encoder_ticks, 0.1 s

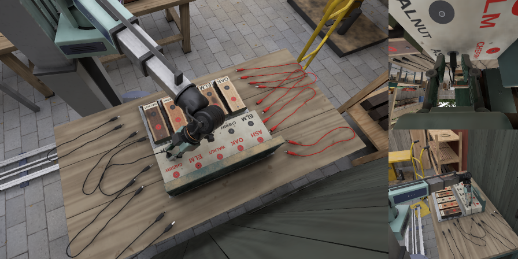R joints 55 83 106 125 -32 -99 114, 315 -585 922, -57 -10 -82, 18 -98 0, 30. Torso joints 696. Base. Camera 373 -808 1606, 5 41 -91, 99 -13 -1
2673,2998,106,125,1686,926,3349,30,696,0,0,2048

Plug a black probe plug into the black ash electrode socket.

2674,3001,107,125,1691,925,3347,30,696,0,0,2048
